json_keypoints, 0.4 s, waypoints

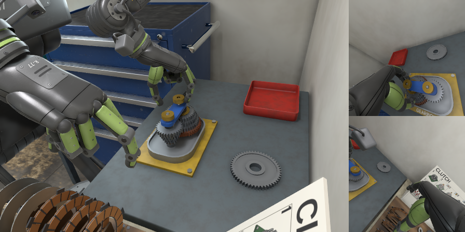R 434 -218 191, 0 0 -100, 98 18 0, 96, tips 15 -12 123, 23 106 124, 6 106 125, -10 40 66, -21 39 60. L 428 51 114, 0 1 -100, -80 -61 0, 46, tips 15 -17 124, 24 -79 125, 6 -79 126, -10 -40 66, -21 -39 60. Base. Camera 653 -393 410, -37 73 -57, 91 40 -8
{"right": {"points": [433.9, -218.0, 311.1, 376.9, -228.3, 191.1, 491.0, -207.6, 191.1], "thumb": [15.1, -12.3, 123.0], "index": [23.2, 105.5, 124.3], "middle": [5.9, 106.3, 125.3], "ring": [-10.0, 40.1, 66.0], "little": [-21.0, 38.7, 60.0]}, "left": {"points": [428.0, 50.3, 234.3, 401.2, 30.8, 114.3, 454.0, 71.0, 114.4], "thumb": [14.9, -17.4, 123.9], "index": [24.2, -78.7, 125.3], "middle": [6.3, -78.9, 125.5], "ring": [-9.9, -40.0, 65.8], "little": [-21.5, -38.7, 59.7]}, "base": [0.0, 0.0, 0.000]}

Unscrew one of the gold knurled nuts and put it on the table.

{"right": {"points": [433.5, -218.2, 311.3, 376.5, -228.4, 191.2, 490.7, -207.8, 191.4], "thumb": [14.9, -12.0, 123.1], "index": [22.6, 105.6, 124.3], "middle": [5.4, 106.3, 125.3], "ring": [-10.5, 39.9, 66.7], "little": [-20.6, 38.6, 60.6]}, "left": {"points": [428.0, 50.6, 233.9, 404.3, 33.7, 114.0, 450.1, 68.3, 113.8], "thumb": [14.9, -25.9, 124.4], "index": [23.2, -77.5, 125.5], "middle": [6.3, -76.8, 125.1], "ring": [-10.0, -39.9, 65.7], "little": [-21.2, -38.7, 59.8]}, "base": [0.1, 0.0, 0.000]}
